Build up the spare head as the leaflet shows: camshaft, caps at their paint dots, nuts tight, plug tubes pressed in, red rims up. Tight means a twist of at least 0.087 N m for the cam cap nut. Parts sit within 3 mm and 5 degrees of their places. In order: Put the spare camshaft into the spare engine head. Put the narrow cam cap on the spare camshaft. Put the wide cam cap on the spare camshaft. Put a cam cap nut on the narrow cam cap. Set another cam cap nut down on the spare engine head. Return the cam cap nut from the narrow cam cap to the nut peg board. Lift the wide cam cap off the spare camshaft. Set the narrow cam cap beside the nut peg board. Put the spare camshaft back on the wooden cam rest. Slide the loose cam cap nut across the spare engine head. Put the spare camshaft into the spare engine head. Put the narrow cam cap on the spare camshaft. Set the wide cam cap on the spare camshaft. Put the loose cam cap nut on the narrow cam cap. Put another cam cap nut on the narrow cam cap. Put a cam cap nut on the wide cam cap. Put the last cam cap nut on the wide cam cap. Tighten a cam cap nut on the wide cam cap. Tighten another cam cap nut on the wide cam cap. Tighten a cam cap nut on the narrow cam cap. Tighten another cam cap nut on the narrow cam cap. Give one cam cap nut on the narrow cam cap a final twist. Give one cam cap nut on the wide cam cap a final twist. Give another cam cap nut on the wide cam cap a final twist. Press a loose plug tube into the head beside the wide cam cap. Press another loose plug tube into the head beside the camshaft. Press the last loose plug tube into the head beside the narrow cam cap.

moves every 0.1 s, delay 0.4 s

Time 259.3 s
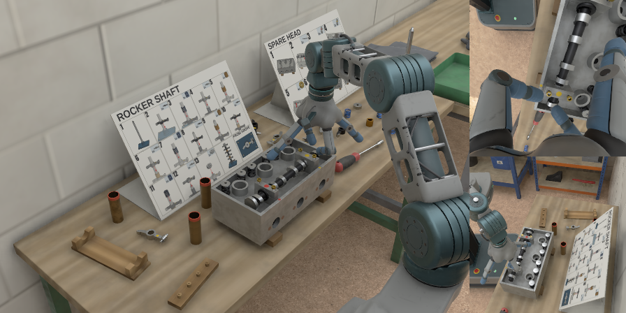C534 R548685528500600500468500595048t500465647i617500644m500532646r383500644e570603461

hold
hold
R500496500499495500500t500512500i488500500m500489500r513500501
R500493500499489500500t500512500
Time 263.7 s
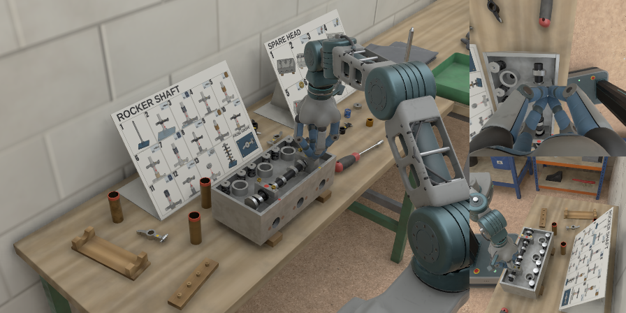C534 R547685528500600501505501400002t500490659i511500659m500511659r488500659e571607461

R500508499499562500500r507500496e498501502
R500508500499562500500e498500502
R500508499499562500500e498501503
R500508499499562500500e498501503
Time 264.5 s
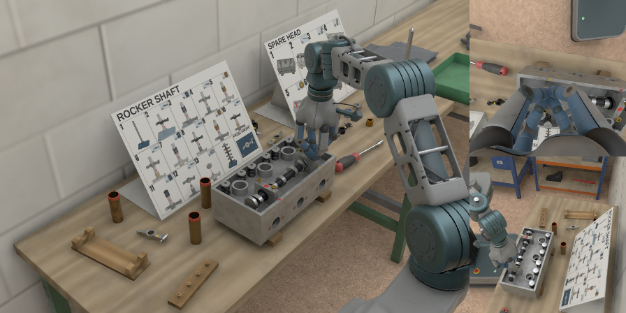C534 R548685528500600501400500501000t500493657i512500659m500511658r493500657e570605461

R499507500499562501500
R499508501499561500500
R499507501499561500500e499501502
R499507501500562500500e500501501
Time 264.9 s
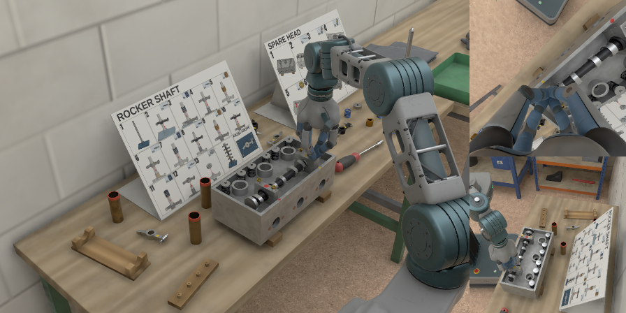C534 R548685528500600500439500579000t500494657i512500659m500512659r492500657e570604462

R500508501500562500500e499500502
R499508501500562500500e498498501
R500508501500562500500e498498501
R500508501500562500500e498498501
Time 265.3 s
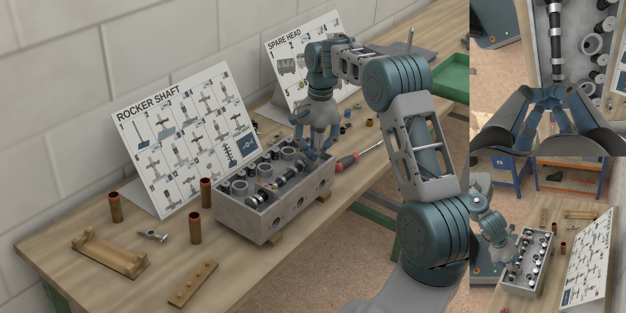C534 R548685528500600500524500597000t500493657i512500659m500510658r492500657e570603462

R500508501500562500500e498498501
R500508501499562500500t500506497e498498501
R500507501499562500500e497498501
R500507501500562500500e497498501
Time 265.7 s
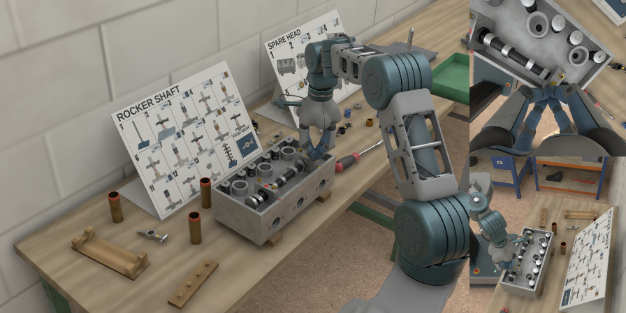C534 R548685528500600500591500542000t500493658i512500659m500510658r489500658e569601462

R500507501500562500500e497498501
R501507500499558500500e497498501
R500507500499537500500e498500501
hold
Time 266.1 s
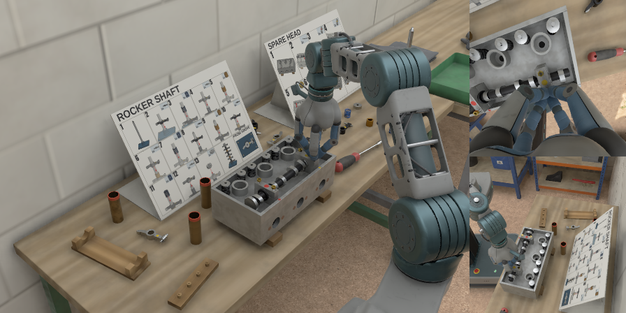C534 R547685528499600501584501445000t500492658i512500659m500510658r489500659e568600462

R501507500500503499500
hold
hold
R501498500
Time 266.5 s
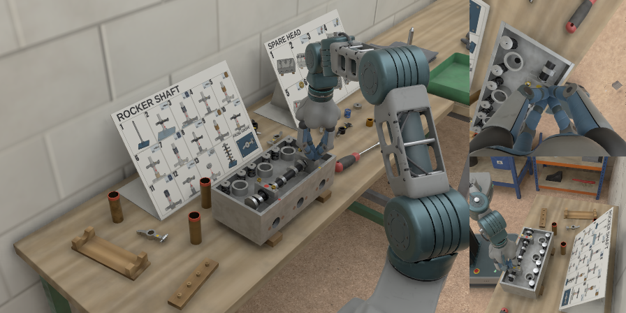C534 R547685528499600501553501415000t500493657i512500659m500510658r490500658e567599462

R501491500499497500500
R500491501499476500500
R500496500500453500500t500506497i486500493m500489494r512500494
R499500500500442500500t500507497i485500493m500488494r514500493
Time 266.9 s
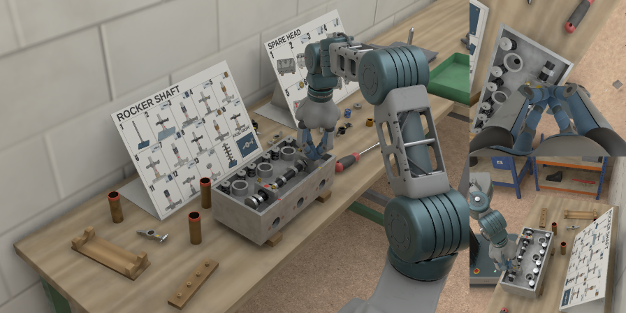C534 R547685528500600501553501415000t500493657i512500659m500510658r489500658e567599461

R500500500500440500500t500508496i484500492m500486493r515500492e504505500
R500499500500440500500t500509495i483500491m500485492r517500491
R500500500500440500500t500510495i482500490m500484492r518500490
R500501500500440500500t500511494i481500489m500483490r519500489
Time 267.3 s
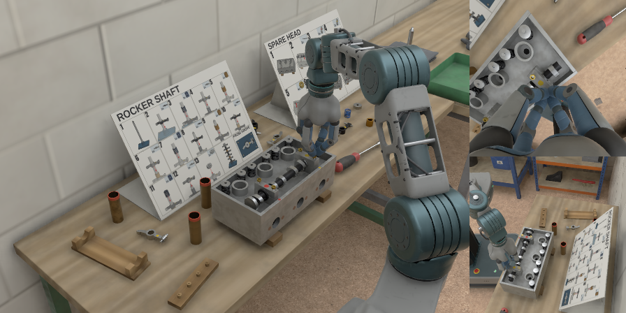C534 R547682528499600500590501457000t500493658i512500659m500510658r488500659e568599461

R500500500500440500500i480500489r520500489e504505500
R500499500500440500500
R500500499500440500500
R499501500500440500500
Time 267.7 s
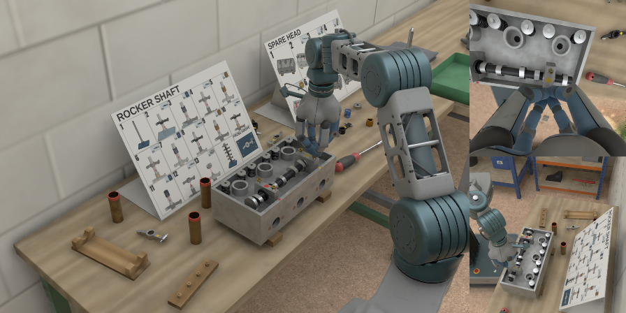C534 R547682528500600500585500553000t500493658i512500659m500509658r488500659e569600461

R500500500500440500500e502505501
R501500500500440500500
R500501500500440500500
R499500500500440500500
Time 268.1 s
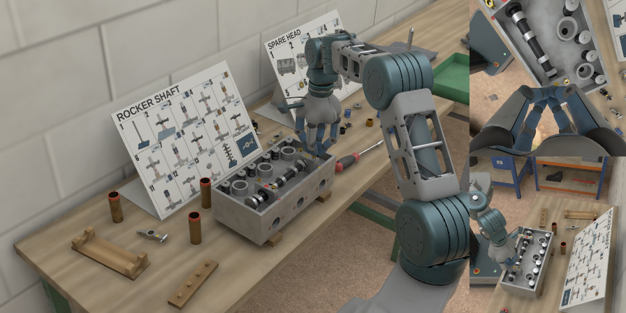C534 R547682528500600500512500599000t500493658i512500659m500509658r488500659e569602461

R500500500500440499500e500505500
R501500500500440499500
R500500500500440500500
R499500500500440500500
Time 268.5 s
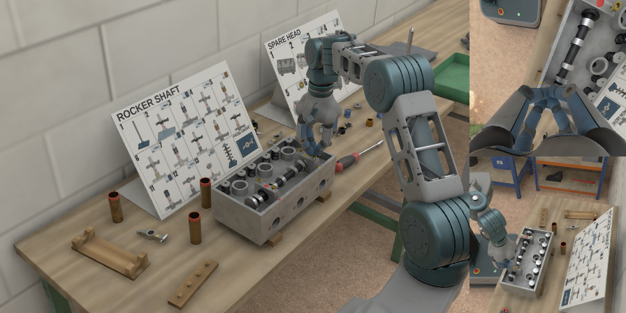C534 R547682528500600500431500572000t500493658i512500659m500509658r488500659e570603461

R500500500500440500500e501503500
R500500499500440500500
R500500500500440500500
R499500500500440500500e501503499
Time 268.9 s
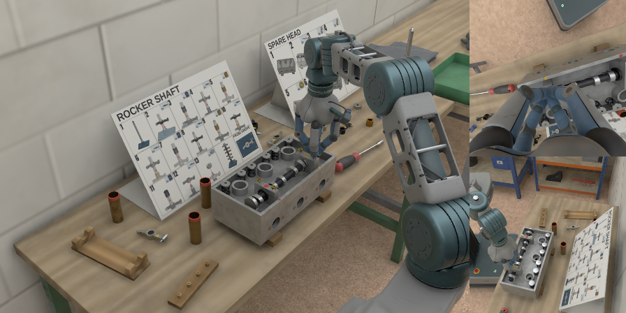C534 R547682528500600500400500503000t500493658i512500659m500509658r488500659e570604461

R500500500500440500500
R501500499501440500500
R500501500501444500500
R499508500500465500500e501506501
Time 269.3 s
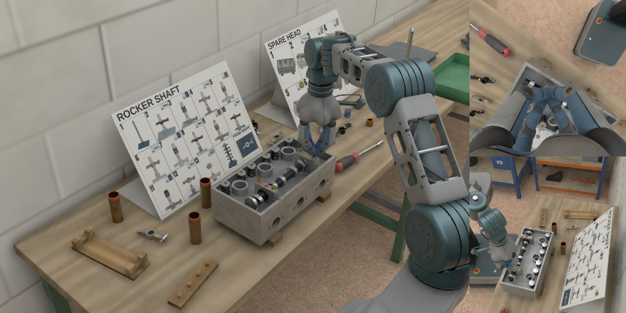C534 R547682528500600500444500417000t500493658i512500659m500509658r488500659e571605461

R500515500500491500500
R501512500500523500500
R500508499500548500500t500507496i487500493m500489494r513500493
R500508500499559500500t500505498i490500495m500492496r510500495e499501501
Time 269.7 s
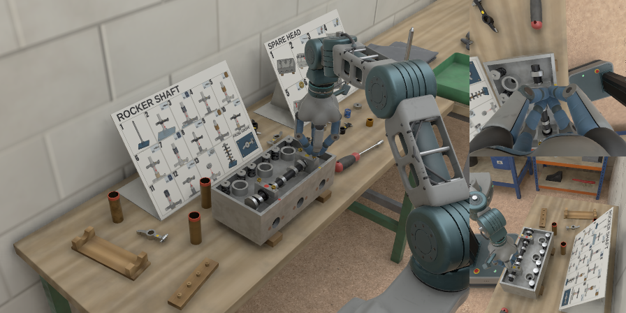C534 R547684528500600500504500400000t500493658i512500659m500509658r488500659e571607461

R500508500499562500500t500506497e499503502
R500508500499562500500r511500494e498501503
R500508500499562500500i489500494e498500503
R500508500499562500500e498500503
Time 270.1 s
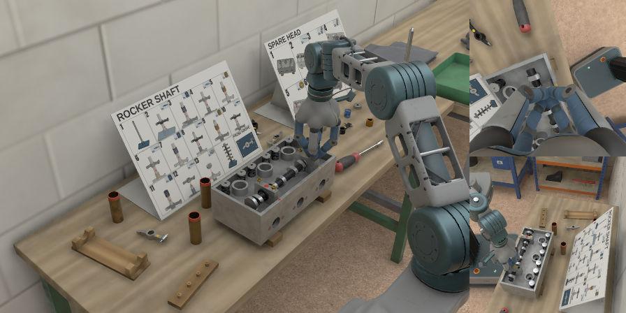C534 R547685528500600501451501413000t500493657i511500659m500508657r489500659e571606461

R500508500499562500500e498500503
R500508500499562500500e498500503
R500507500499562500500e499500502
R500507500499561500500e499500503
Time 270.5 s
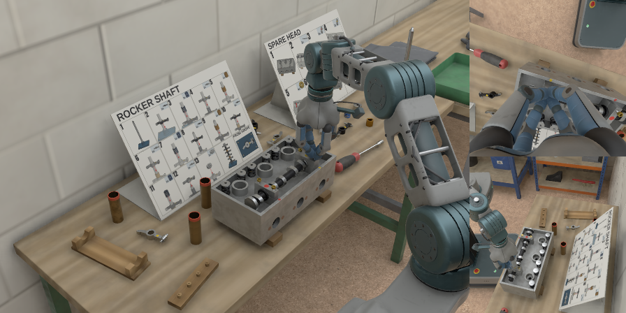C534 R548685528500600501401500484000t500493657i510500659m500508657r489500659e571606461

R500507501499561500500e499500503
R500507501499562500500e499499502
R500507501500562500500e498499502
R500507500500562500500e499499501
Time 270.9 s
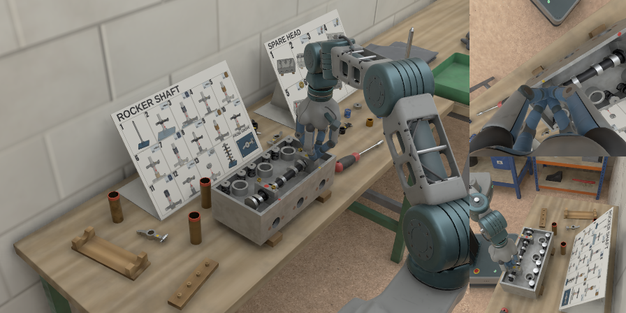C534 R548685528500600500434500575000t500493657i511500659m500508657r489500659e570605462

R500507501500562500500
R500507501499562500500
R500507501499562500500
R500507501500562500500
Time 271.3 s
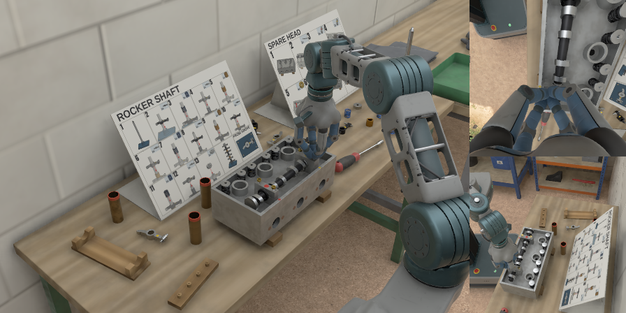C534 R547685528500600500518500598000t500493657i511500659m500509658r489500659e570604462

R500507500500562500500e500499500
R500507500500562500500e500500500
R501507500500562500500e499499500
R500507500500562500500e498498501
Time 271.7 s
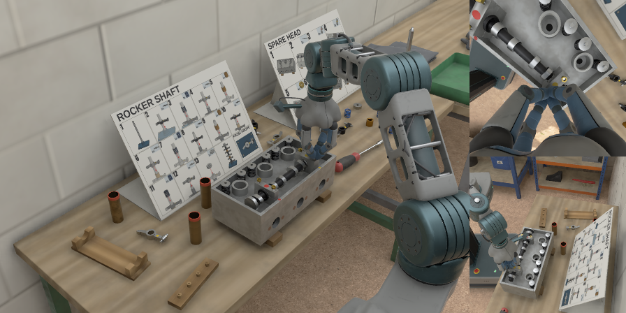C534 R547685528500600500582500557000t500493657i511500659m500508657r490500658e569602462

R500507500500562500500e497498501
R501507500499562500500
R500507500499557500500
R500507500499537500500
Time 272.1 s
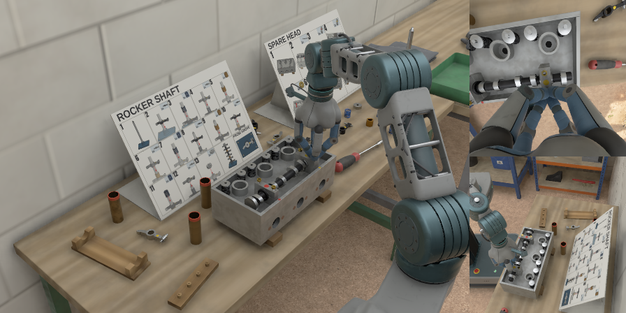C534 R547685528499600501596501471000t500493657i511500659m500508658r488500659e568601462

hold
hold
hold
R500499500
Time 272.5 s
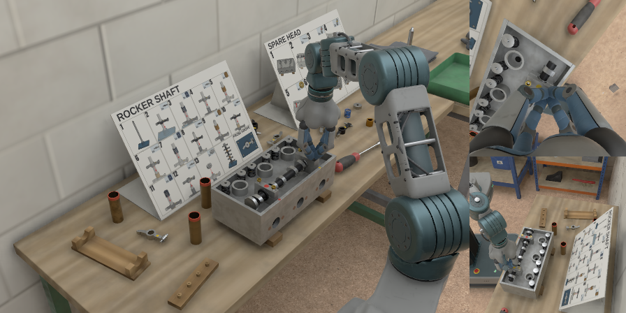C534 R547685528499600501550501413000t500493657i511500658m500508657r488500659e567599462

R500492500500497500500
R500492500500476500500
R500495499500453500500t500507496i487500493m500490494r514500493e504503499
R500499500500442500500t500508496i486500493m500488494r515500493e504504500
